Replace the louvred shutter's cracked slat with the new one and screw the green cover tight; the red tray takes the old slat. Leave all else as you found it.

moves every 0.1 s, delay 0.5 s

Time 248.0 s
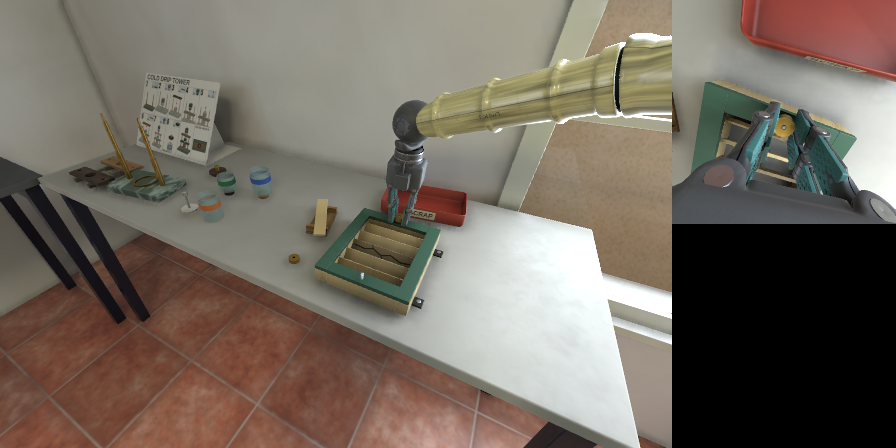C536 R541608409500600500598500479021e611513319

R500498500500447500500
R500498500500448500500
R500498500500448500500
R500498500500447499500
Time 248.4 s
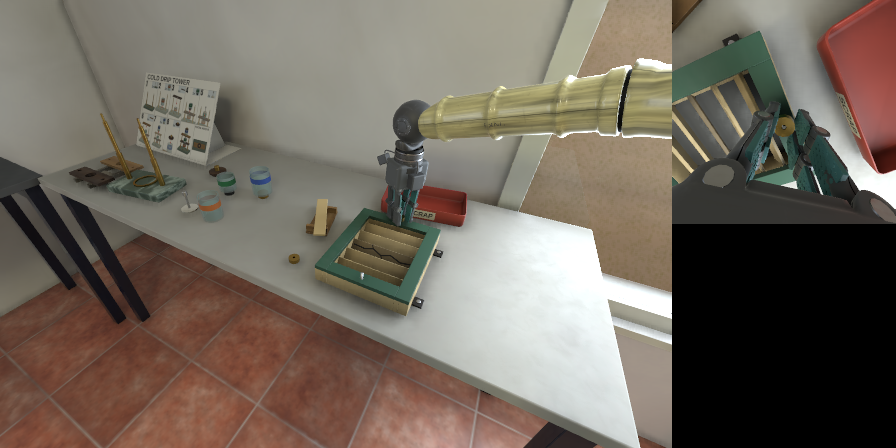C536 R541608409500600500588500548021e616519321

R500498500500447499500
R500498500500447500500
R500498500500447500500
R500498500501447500500
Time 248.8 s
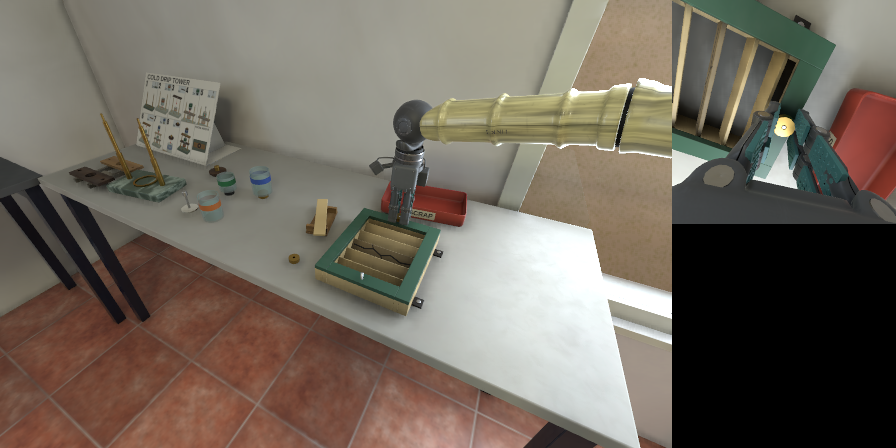C536 R541608409500600500527500596021e621527322

R500498500501447500500
R499498500501447499500
R499498500501447499500
R499498500500448500500
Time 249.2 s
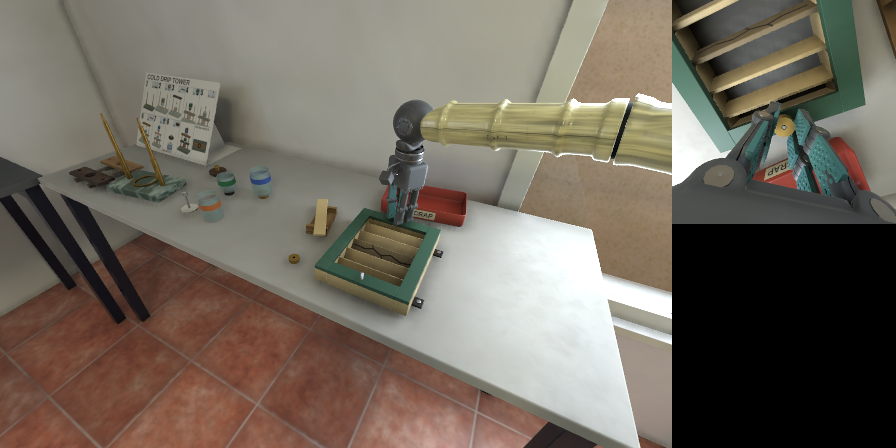C536 R541608409500600500451500587021e623534323

R500498500500449500500
R500498500500456499500
R500499500500466499500
R499499500501481500500
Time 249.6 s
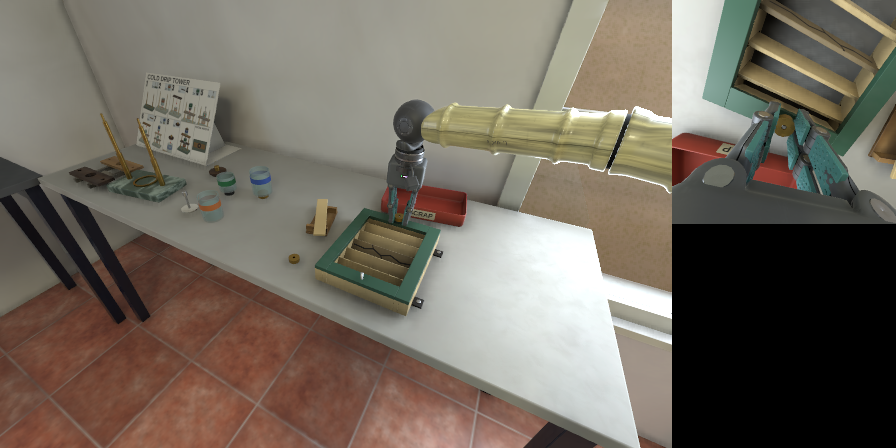C536 R540608409500600500403500525021e625539324

hold
R499499500500499500500
hold
hold
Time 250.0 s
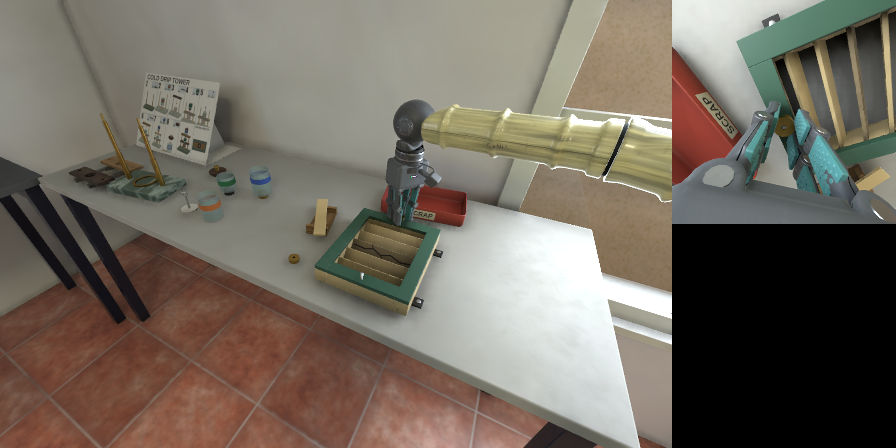C536 R540608409500600499411500454021e626544325

R499499500500500500517
hold
R500499500
hold
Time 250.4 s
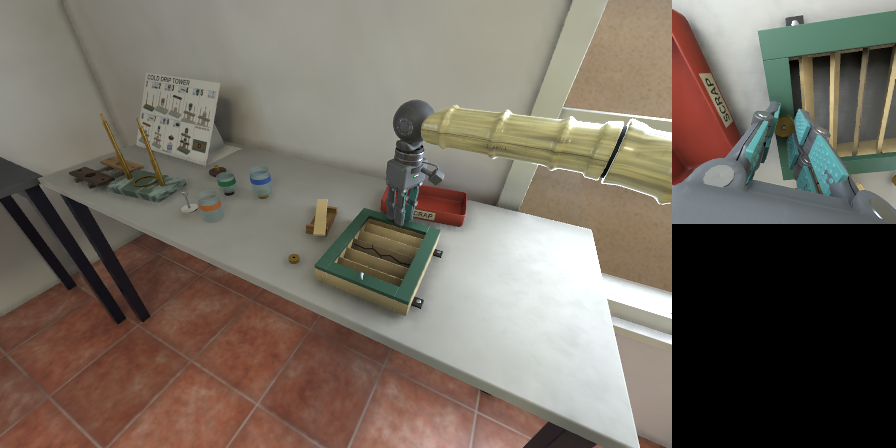C536 R540608409500600500421500439021e627545325

R500500499500502500500
R499500499500511500500
R500500500500523500500
R500499500500536500500
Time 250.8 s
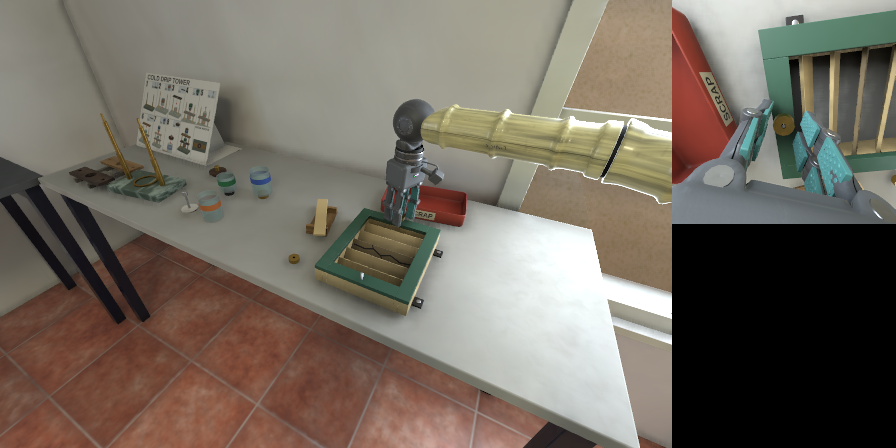C536 R540608409500600500421500439039e627545325

R500500500500546500500
R499500500500551500500
R499499500500553500500
R500499500500553501500
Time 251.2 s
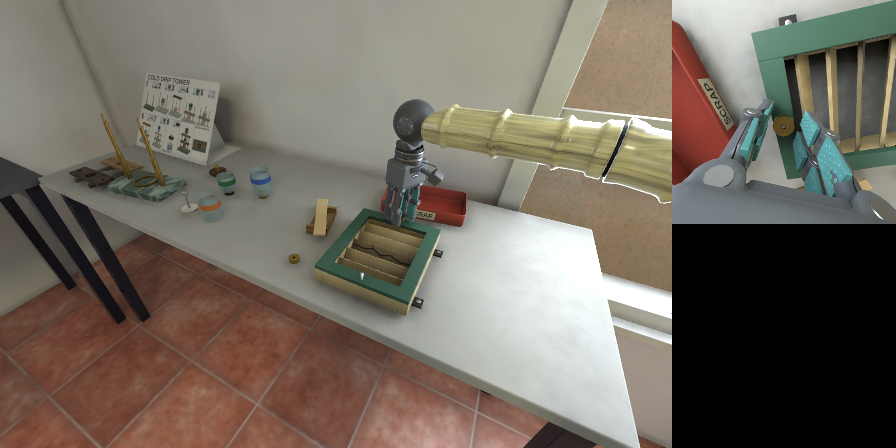C536 R540608409500600500414500449039e627544325

R500500500500552501500
R500500499500552500500
R499500499500552500500
R499499500500552500500
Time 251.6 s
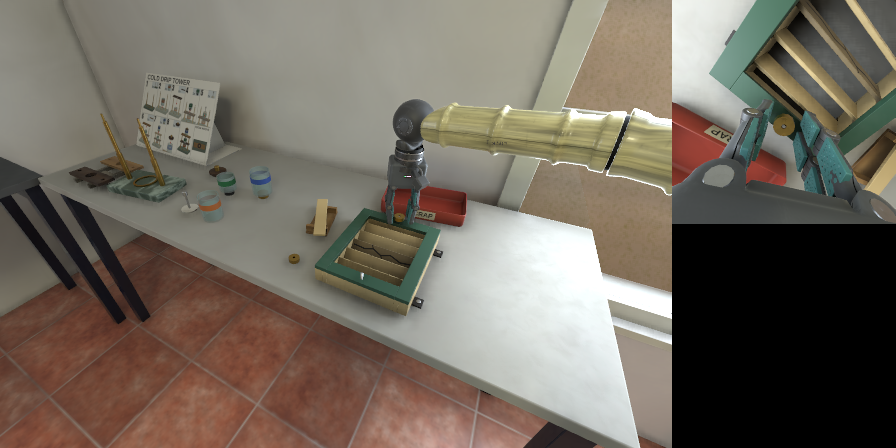C536 R540608409500600500401500516039e625540325

R500499500500552501500
R500499500500553501500
R500499500500553500500
R500500500500552500500
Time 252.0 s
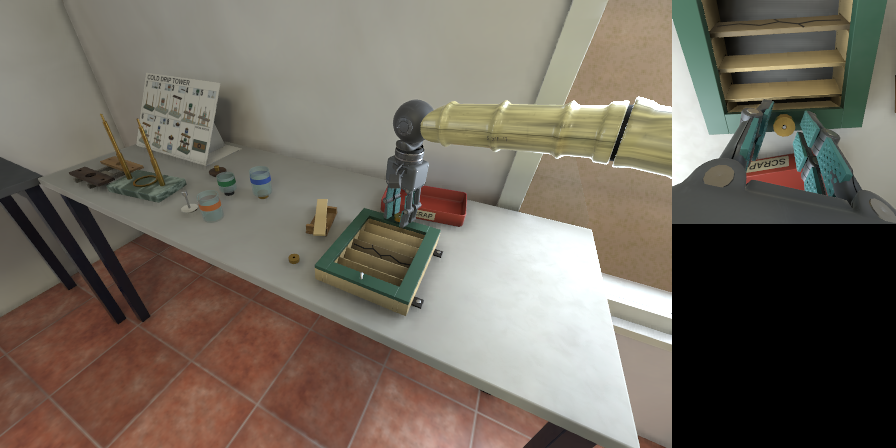C536 R540608409500600500442500581039e624534323

R499500500500552500500
R500499500500553500500
R500499500500554501500
R500500500500554501500
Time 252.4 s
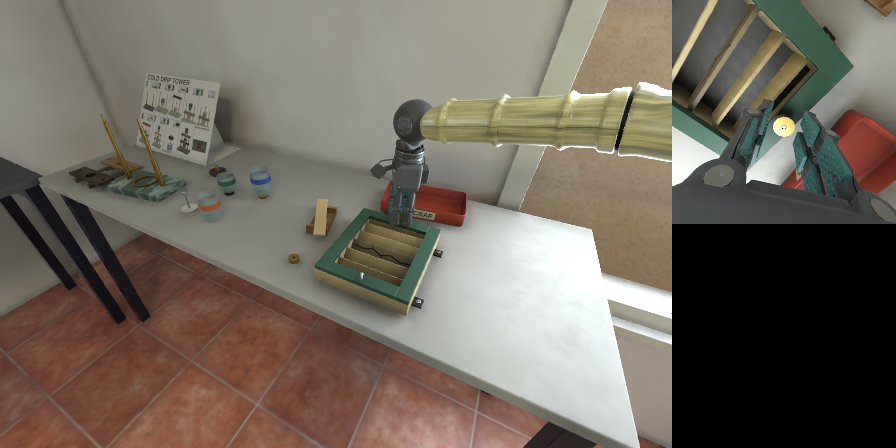C536 R540608409500600500517500599039e621528322

R500500499500555500500
R499499499500555500500
R499499499500555500500
R500500500500555500500
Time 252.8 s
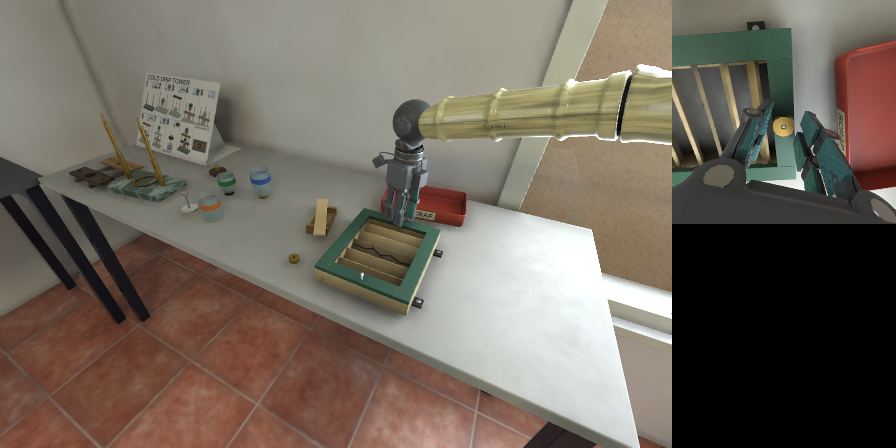C536 R541608410500600500582500557039e617521321

R500500500500555500500
R499500500500555500500
R500499500500555500500e475477494
R500500500500555500500
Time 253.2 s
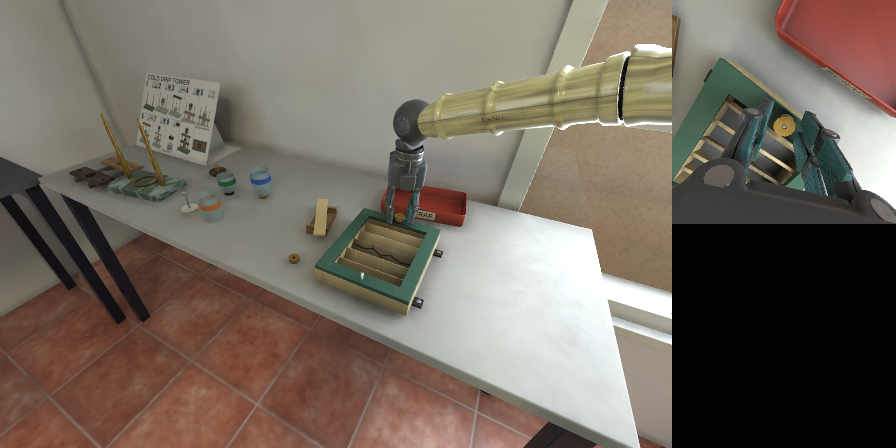C536 R541608409500600500595500469039e610511319

R500499500500555500500
R500499500500555500500
R500500499500555500500
R499500499500551500500
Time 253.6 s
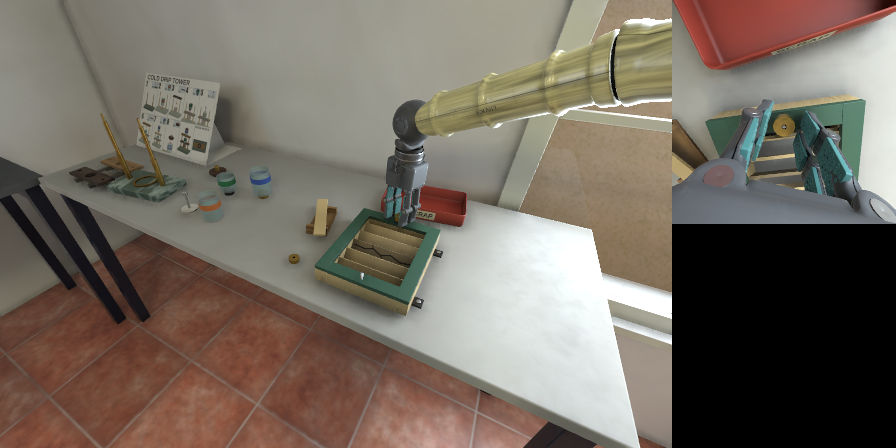C536 R541608410500600500550500414039e603504317

R499499500500541500500
R500500500500529500500e479491497
R500500500500515500500
hold
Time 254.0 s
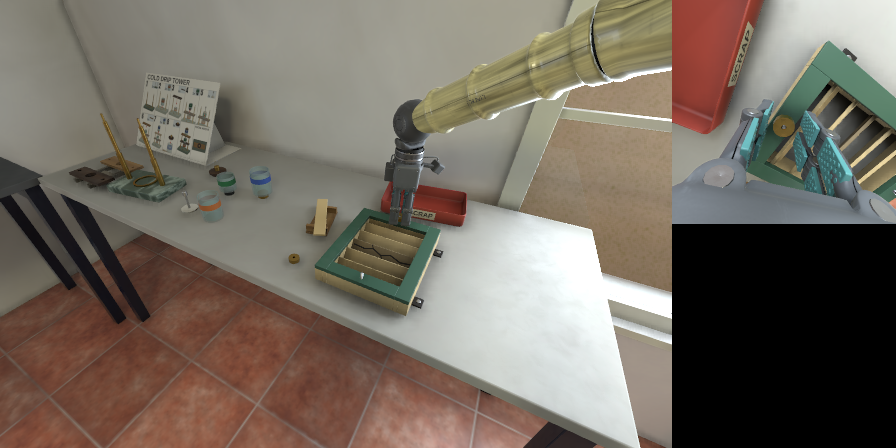C536 R541608410500600500460500408039e588493314

hold
R500500500500499500474
hold
hold
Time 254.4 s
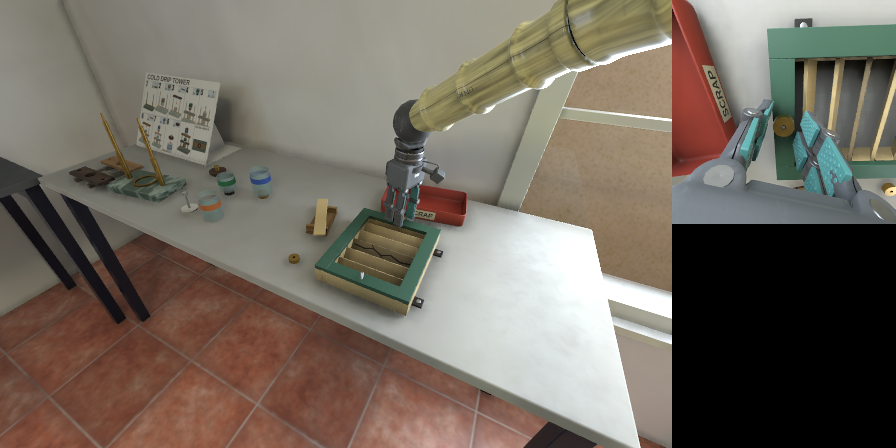C536 R541607410500600500424500435039e580489313

hold
hold
R500499499500491500500
R500499499500479500500
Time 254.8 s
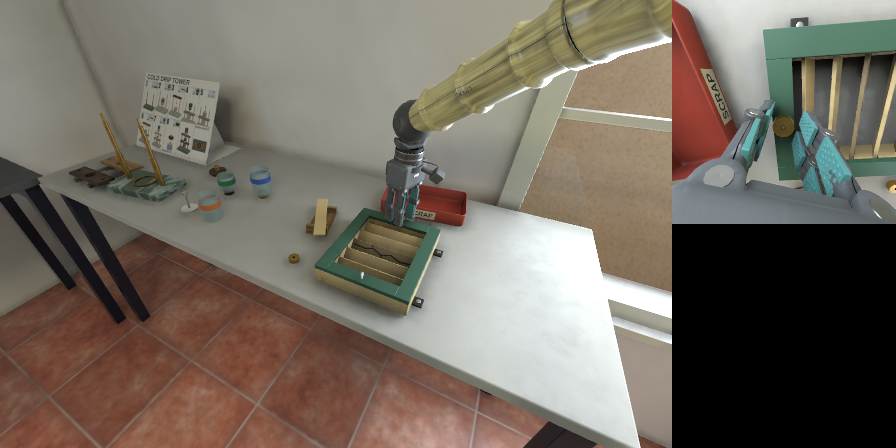C536 R541607410500600500424500435027e579489313

R500499499500465500500
R500499499500453500500
R499499499500446500500
R499499499500444500500
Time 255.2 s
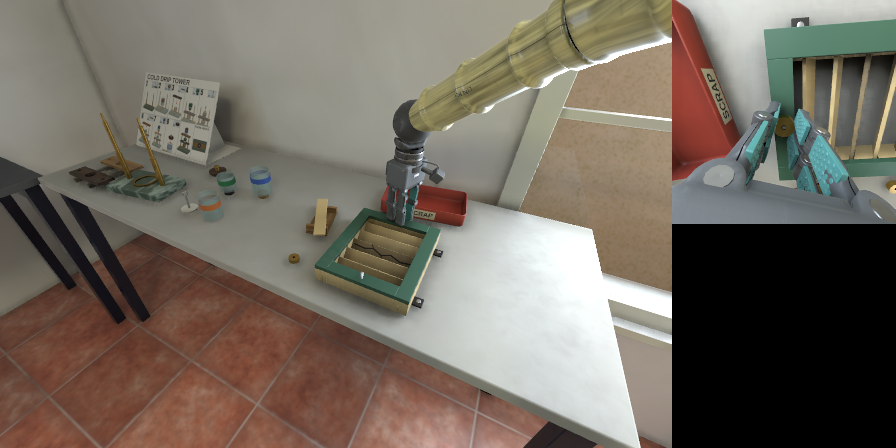C536 R541607410500600500425500434022e579489313

R499498500500443500500e529520506
R499498500500443501500
R500498500499444501500
R500498500500445500500
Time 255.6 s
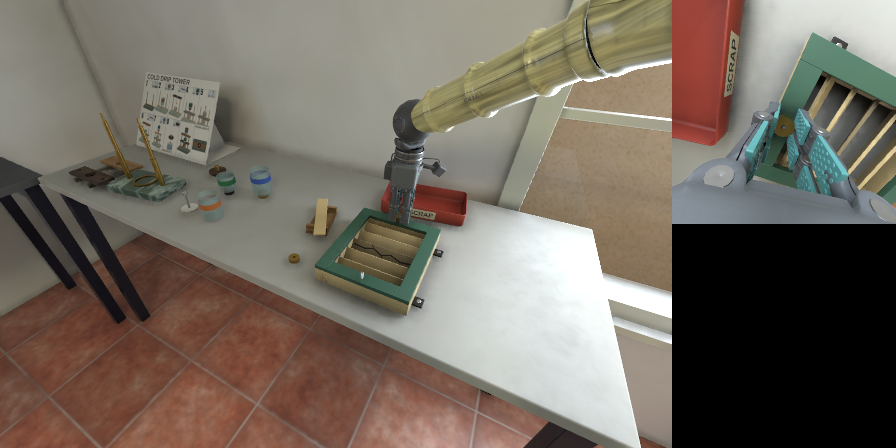C536 R541607409500600500473500404022e589493314

R500498500500445500500
R499497500500444500500
R500497500500444500500
R500497500500445500500
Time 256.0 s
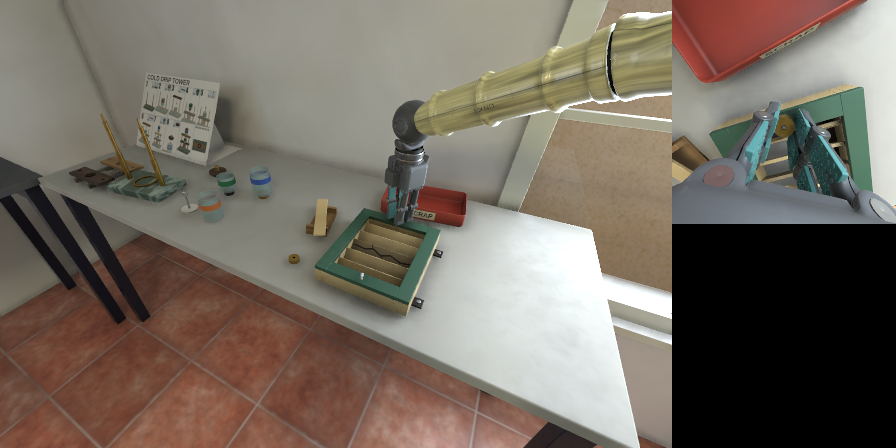C536 R541608409500600500554500416022e601502317

R500497500500446500500
R500497500500447500500
R500497500500447500500
R499500499500447500500
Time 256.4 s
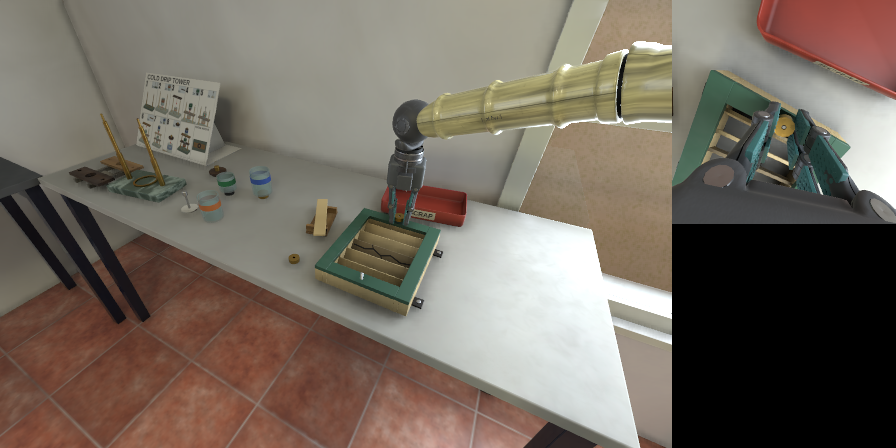C536 R541608409501600500599499484021e610512319

R500501500500447500500
R500500500500447499500
R499500500500448499500
R499500500500448500500
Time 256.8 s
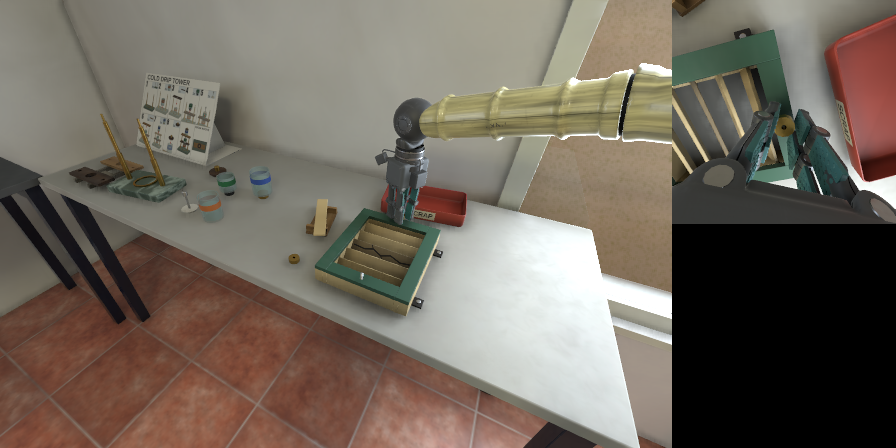C536 R541607410500600500580500560021e617521321

R500500499500447500500
R500499500500447500500
R499499500500447499500
R499500500500447499500
